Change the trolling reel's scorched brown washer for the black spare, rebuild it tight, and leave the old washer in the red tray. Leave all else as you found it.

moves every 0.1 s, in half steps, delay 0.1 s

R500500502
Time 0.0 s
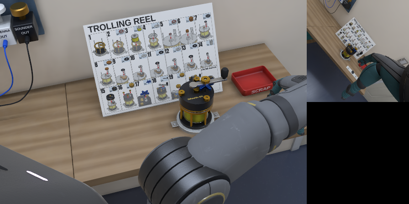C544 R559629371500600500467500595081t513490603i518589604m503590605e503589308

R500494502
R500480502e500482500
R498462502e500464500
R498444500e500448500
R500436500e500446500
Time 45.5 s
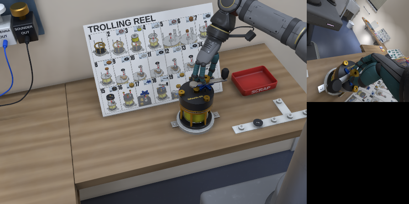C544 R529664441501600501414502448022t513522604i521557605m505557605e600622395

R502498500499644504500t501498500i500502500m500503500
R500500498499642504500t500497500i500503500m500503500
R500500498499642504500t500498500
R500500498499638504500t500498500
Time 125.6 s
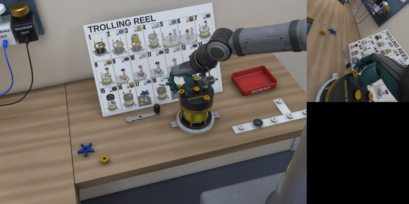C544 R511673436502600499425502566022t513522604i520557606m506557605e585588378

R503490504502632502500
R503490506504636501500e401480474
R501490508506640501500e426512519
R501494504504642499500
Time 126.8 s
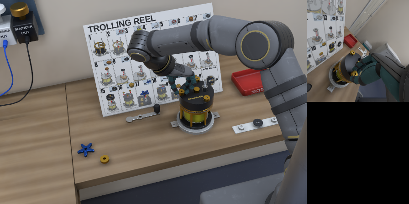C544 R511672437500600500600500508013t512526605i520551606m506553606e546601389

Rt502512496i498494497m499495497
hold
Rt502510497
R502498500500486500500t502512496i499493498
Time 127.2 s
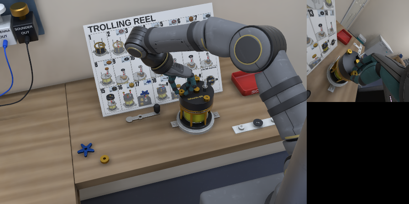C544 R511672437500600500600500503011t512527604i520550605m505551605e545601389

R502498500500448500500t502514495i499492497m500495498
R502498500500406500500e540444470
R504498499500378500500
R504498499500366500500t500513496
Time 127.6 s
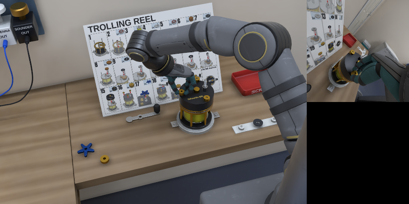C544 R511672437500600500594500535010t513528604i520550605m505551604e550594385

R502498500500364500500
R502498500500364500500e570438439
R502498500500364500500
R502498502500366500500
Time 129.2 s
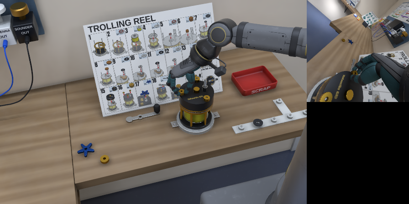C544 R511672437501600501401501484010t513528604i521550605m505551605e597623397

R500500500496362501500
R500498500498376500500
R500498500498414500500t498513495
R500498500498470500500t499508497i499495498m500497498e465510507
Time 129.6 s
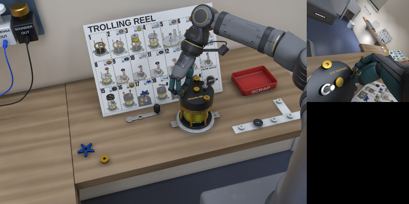C544 R511672437500600501439501420010t513528604i521550605m505551605e578629404

R500500500498540500500t500502500i500499500m500499500
R500498500498596500500t500499500i500501500m500501500
R500498500498628500500t500499500i500502500m500502500e622474461
R500498500498640500500t500498500i500502500m500502500
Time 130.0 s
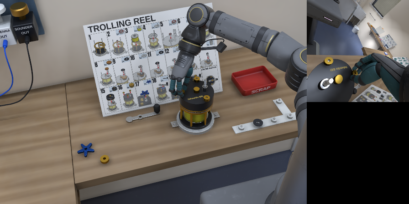C544 R511672437500600501423501436013t513526605i521552605m505552605e589628401

R502500500498642502500t501498500i500502500m500503500
R502500498498642502500t501497500i500503500e562392430
R502500498499638504500
R500502498500634502500t500498500
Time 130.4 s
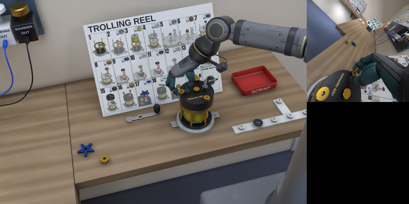C544 R511672437502600501400502503018t513524605i521554605m505555605e600617394

R500504498500630502500i499501500m500501500e386312402
R500504498500626500500t499499500i499501500
R502498500500626502500
R503490504502628502500
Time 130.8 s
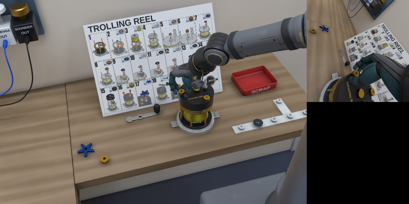C544 R511673436502600498436502577021t512523604i520556605m505556605e578583375

R501490506504632501500m501501501e398476467
R499490508506638501500e427508509
R501492506506642499500e436530542
R501496504504644497500
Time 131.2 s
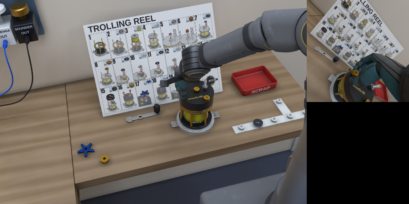C544 R511672436499600498507502600022t512522604i520556605m506557605e563582373

R500498500502644498500
R500500498500644498500
R500500498500644498500t500505500i500495500m500495500
R500500498497642496500e434586558
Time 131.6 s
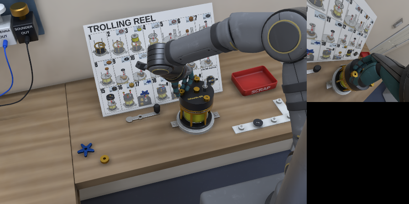C544 R511672437498600500579501562022t512522605i520556605m506557605e552591383

R502500498497616496500t500505500i500495500m500494500
R502502498497572496500t500505500i500495500m500495500
R502500498500532498500t501504499i500499500m499498499
Rt502509497i499497499m499496498
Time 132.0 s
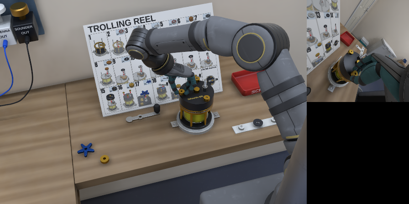C544 R511672437500600500600500505013t512526605i520551606m506552606e545601389

Rt502515494i498495497m499494496
Ri498494497
R502500500500492500500t501510497i499495498m500495498
R504498499500456500500t501511497i499494498m500494498
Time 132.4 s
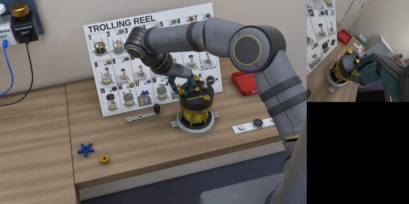C544 R511672437500600500600500503011t513528604i520551605m505551605e545601389

R502498500500414500500t501512496i499493498
R502496500500380500500e554428457
R502496502500366500500t500514496
R502496502500364500500i499493498m500494497
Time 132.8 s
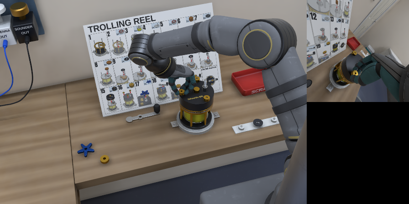C544 R511672437500600500587500549011t513527604i520551605m505551605e552591383

R502496502500364500500
R502496500500364500500t501515495
R502496500500364500500e566456442
R502496500500366500500
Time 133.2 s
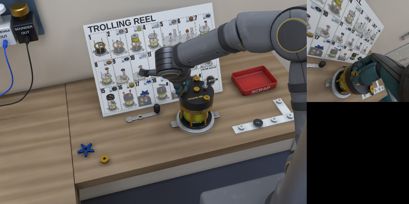C544 R511672437500600500525500597011t513527604i520550605m505550605e563581372

R502496500498372500500
R502498500498380502500e585510512
R502498502500390502500
R501496504501396504500t500513496m500492497
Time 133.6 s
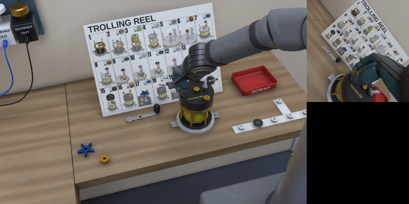C544 R511672436502600499453502588010t513529604i520551605m505552605e576581372

R501494504501396504500e658630594
R501494506499388504500
R501494506499380504500
R503496504498370502500
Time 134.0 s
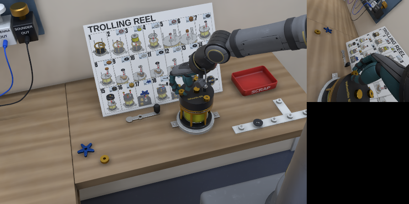C544 R511671436502600500410501544011t511528604i520550605m506552605e599605387

R500498502498366502500
R500500502498362502500e440612570
R500502500496362501500
R500502500498362500500
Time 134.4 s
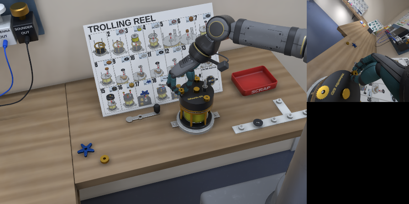C544 R511671437501600501402501479011t512528604i520550605m506551605e597622397

R500502500498370498500
R500498500498410500500e404518523
R500496498498454498500
hold
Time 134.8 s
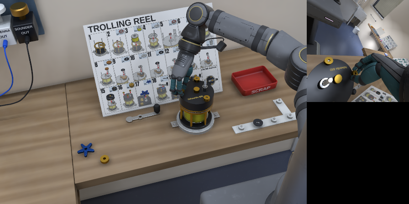C544 R511671437499600500445500417011t512528604i520550605m506551605e577630404

hold
Rt502514495
hold
hold
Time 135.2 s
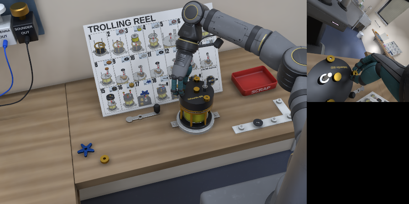C544 R511671437500600500447500415011t512528604i520550605m506551605e576629404

hold
hold
R500500500
hold
hold
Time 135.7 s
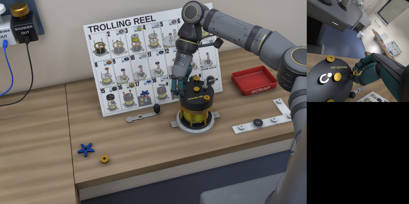C544 R511671437500600500447500415011t512528604i520550605m506551605e576629404

R500486500
R500472500
R500456500
R500450498
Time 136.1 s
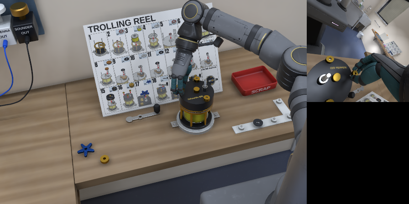C544 R511668437500600500447500415011t512528604i520550605m506551605e576628404

R497452492500506500500
R490458485500514500500
R477472471500530500500t503514495
R465484453500546500500e553488488
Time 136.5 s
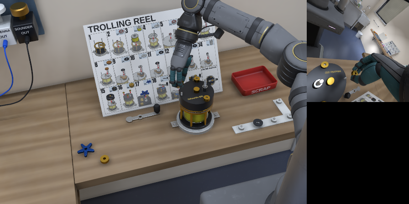C544 R510661435500600500443500418011t512528604i520550605m506551605e577624403

R457498442498560500500
R456506438498566502500
R459518441498568502500
R464532447498566502500
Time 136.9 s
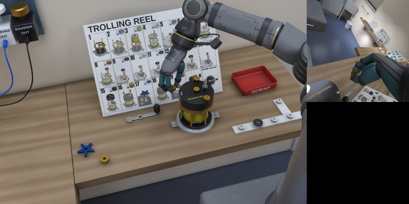C544 R503660426501600500419501441011t513528604i520550605m506551605e587621400

R469548456498566502500
R475562465500566502500
R479572471500568500500e521460477
R480576473500568500500
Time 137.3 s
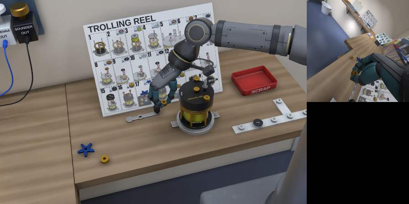C544 R498667419501600500404500471011t513528604i520550605m506551605e593617397

R480580473500568502500
R482578472500566502500
R484570476500558502500
R489558479500548502500
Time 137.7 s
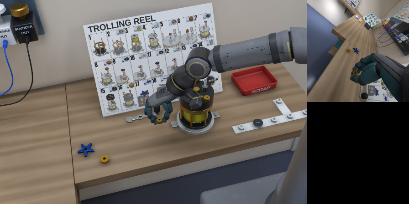C544 R494682414501600500401501515011t513528604i520550605m506551605e586601391

R491554481500542500500
R495548482498536498500
R494534489500530500500t500514495
R493520495500526502500
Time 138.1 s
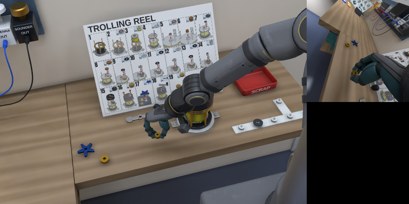C544 R492691411501600499407502536011t513528604i520550605m506551605e568589383

R492514499503524504500
R494518499502524502500
R496534501504518499500
R498548500
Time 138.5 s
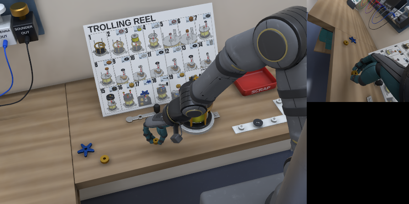C544 R491696410499600498414500551011t512528604i520550605m506551605e547584370

R500552500
R502542502
R502526502
hold
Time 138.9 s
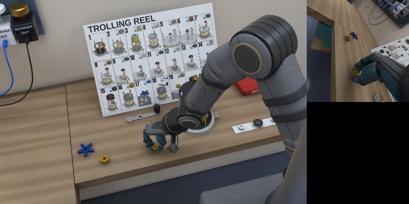C544 R490703410500600500415500553011t512528604i520550605m506551605e540588371

hold
hold
Rt501513496i499494498m499494498
Rt500506498i499497499m500497499
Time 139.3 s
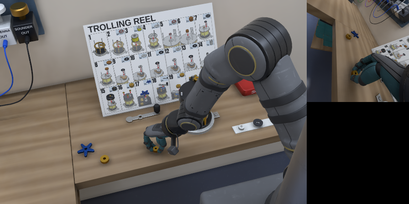C544 R490704410500600500415500553011t512528604i520550605m506551605e539588371

Rt500499500i500501500m501500500
Rm500501500
Rt500499500i500502500m500502500
Rt500498500i500502500m500502500
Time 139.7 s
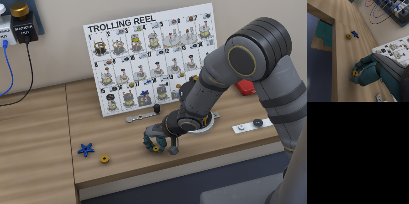C544 R490704410500600500415500553014t512526604i520552605m506552606e539588371

Rt500496500i500504500m500504500
Rt500495500i500505500m500504500
Rt500497500
Ri500502500
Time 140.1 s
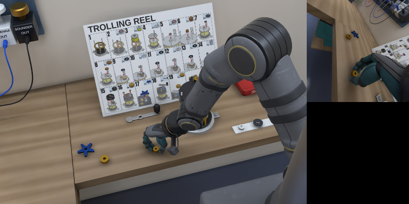C544 R490704410500600500415500553021t512523604i520555605m506556606e539588371

hold
R502488500
R502472500i500499500m499499500
R502444502t501501500
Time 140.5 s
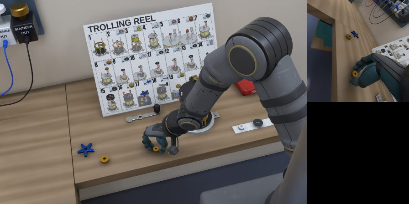C544 R490703410500600500415500553024t512521604i520557605m506558606e540587371

R505418503
R505408505
R507412505
R507422505
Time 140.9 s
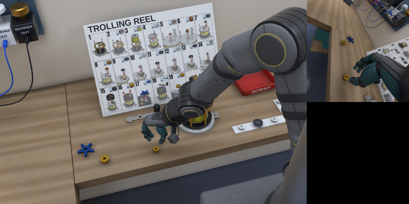C544 R491689410500600500415500553022t513522604i520556605m505557606e552581368

R505420507
R505406509
R505388509
R507376509
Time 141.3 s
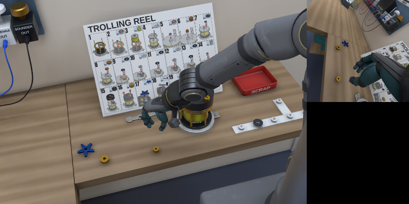C544 R492674411501600500415500553022t513522604i520556605m505557606e570580370

R507378507
R507400505
R505428503
R502460502
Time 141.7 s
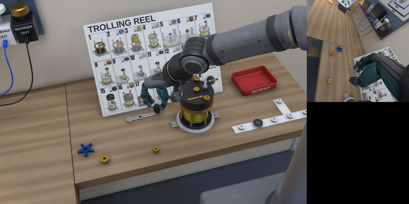C544 R493657412500600500415500553022t513522604i520556605m505557606e581580367

hold
hold
hold
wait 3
R500500502
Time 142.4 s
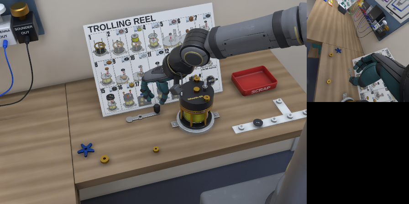C544 R493655412500600500415500553022t513522604i520556605m505557606e582580367

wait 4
R502500502498504500500
R505502503492512499500
R509502507484522498500e497502505
R513504508475536498500e498506512
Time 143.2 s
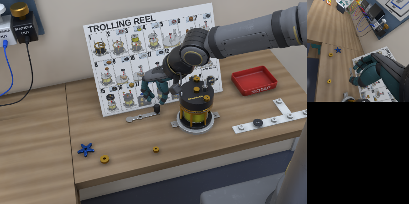C544 R493655412500600497417502556022t513522604i520556605m505557606e581580367

R518506511467550495500e497510521
R523508517463564493500e495512523
R527508520458576490500e492514527
R534510523457590486500e490516530
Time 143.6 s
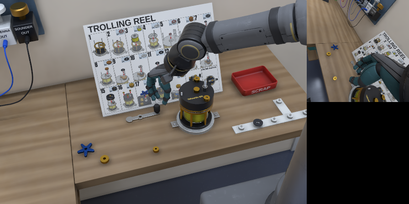C544 R497656414498597476442519579022t513522604i520556605m505557606e581582371

R538512527459602482500e487518534
R545514532463614479500e483520535
R550516535470622474500e479520536
R556516536477626471500e475522536
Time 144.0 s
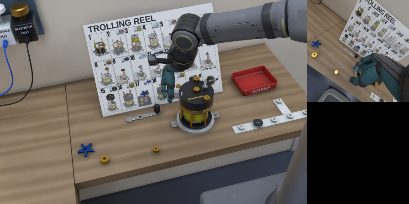C544 R503658418487590458501543590022t513522604i520556605m505557606e578585377

R560514535485628466500e473522536
R564512535494626462500e471524535
R566508533504622459500e469524533
R565504529512614456500e466524529
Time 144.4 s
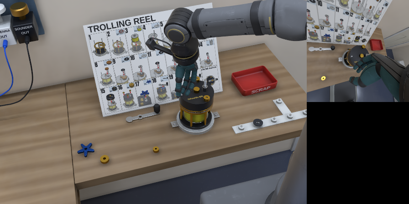C544 R513661424476591466569540560022t513522604i520556605m505557606e574589383

R562498523519604455500e467522525
R558494520522592456500e469520523
R551490515524578460500e472518518
R542488512523564466500e476516516
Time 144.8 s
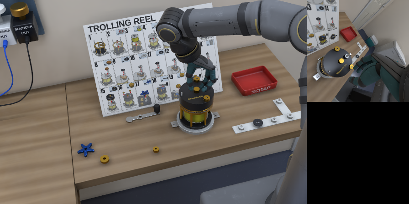C544 R522660428485598486596518520022t513522604i520556605m505557606e570591386

R531488507520548473500e479512511
R521492505515532480500e485508508
R512494502508518489500
R506498501
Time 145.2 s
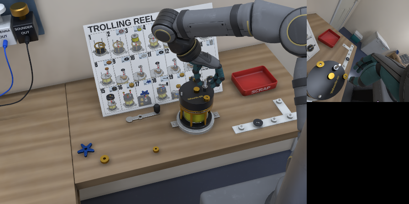C544 R528659430499600499600501493022t513522604i520556605m505557606e567593388

hold
hold
hold
R500516500
R502536500e486500498
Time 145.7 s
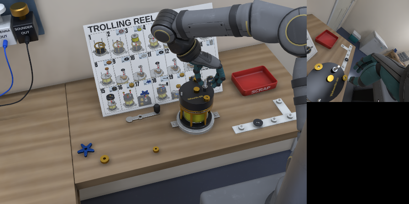C544 R528659430500600500600500491022t513522604i520556605m505557606e566594388

R502558500e477500497
R502568500e471500496
R502560500e474502500
R502544500500500500500e480502501
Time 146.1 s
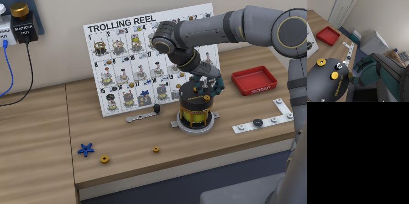C544 R528669430500600500600500491022t513522604i520556605m505557606e562594388

R502524502
hold
hold
hold
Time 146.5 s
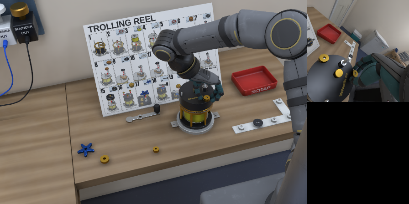C544 R529673430500600500600500491022t513522604i520556605m505557606e561594388

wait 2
Rt500502500i500497500m500497500
Rt500504500i500495500m500494500
hold
Rt500504500i500495500m500494499
Rt499500500i500499500m500499499
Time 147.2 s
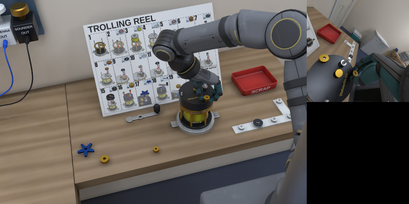C544 R529673430500600500600500491014t513525605i520551606m505551606e561594388

Rt500505498i499498499m500497498
Rt501510497i499496498m500496498
Rt501513496i499495498m500494498
R500498500500492500500m500494498
R500498500500458500500i499494499
R502498502500416500500i499494498
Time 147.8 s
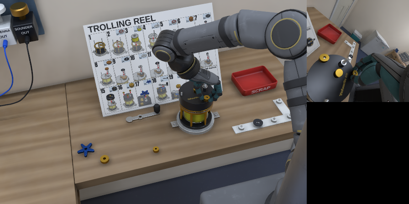C544 R528673430500600500600500498011t513527604i520551605m505550605e561593387

R502498502500384500500m500494497e534448446
R500498502500372500500t501513496m500493497
R500498502500370500500
R500498502500370500500e544444415
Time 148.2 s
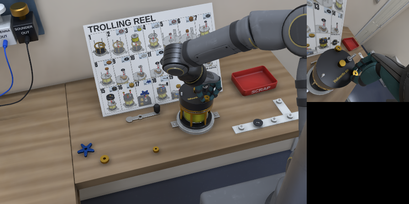C544 R529673430500600500578500562011t513527604i520550605m505550605e567584377

R500498500500370500500
R500498500500368500500
R500500500500370500500e521464412
R500500500500372500500
